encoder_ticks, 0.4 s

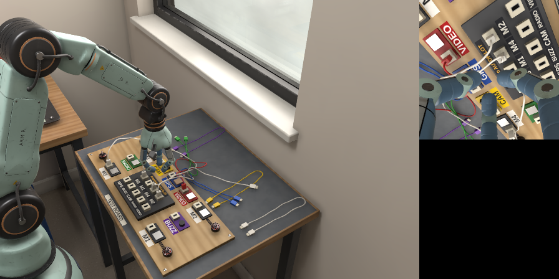R joints 13 7 118 2 46 -110, 368 -87 130, -1 -1 -100, -11 99 -1, 21, tips 0 -18 146, 16 9 147, -16 9 146. Torso joints 228. Base. Camera -279 -744 934, 64 46 -61, 58 -81 0
2193,2129,3393,2073,2569,793,21,0,-18,146,16,9,147,-16,9,146,228,0,0,2048

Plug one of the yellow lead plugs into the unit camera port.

2228,2143,3366,2091,2576,1062,21,0,-19,147,17,9,146,-16,10,146,228,0,0,2048
